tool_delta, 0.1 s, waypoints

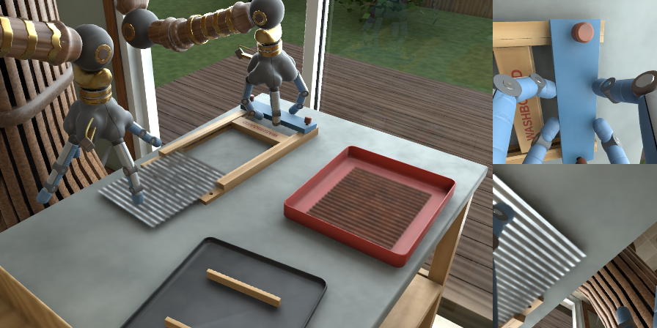R -300 583 876, -7 100 5, -75 -9 65, 195, tips 0 -109 179, 141 0 162, 0 109 179, -144 0 159. L 80 592 1189, 11 98 14, -4 -13 99, 64, tips 0 44 178, 42 -2 177, 3 -40 176, -45 5 177. Base. Camera 638, 0 54 84, 100 0 0

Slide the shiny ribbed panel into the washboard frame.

R533525508501501500500t500500500i504500496m501500500r498500498 L501500506503501499485t500490497i491509497m494506498r510494497 B500500500
